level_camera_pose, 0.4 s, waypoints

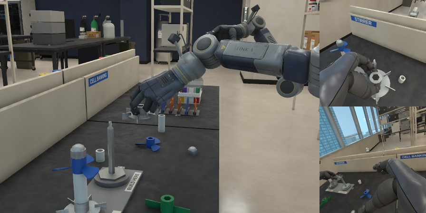R 243 73 1259, -34 52 -78, -94 -27 22, 96, tips 15 -12 123, 21 106 124, 4 106 125, -13 107 122, -28 104 102. L -47 227 832, -38 80 46, 77 0 64, 23, tips 15 -28 124, 24 -66 125, 6 -66 125, -10 -42 56, -22 -42 51. Base. Camera 438, 0 26 97, 100 -1 0
R561518565466552422406473522096t500500500i500500500m500500500r500500500l500500500 L488557458462580546577500564023t500500500i500500500m500500500r500500500l500500500 B500500500

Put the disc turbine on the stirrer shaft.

L471552451465580548581500559008t503475492i498513496m500512495l501501501
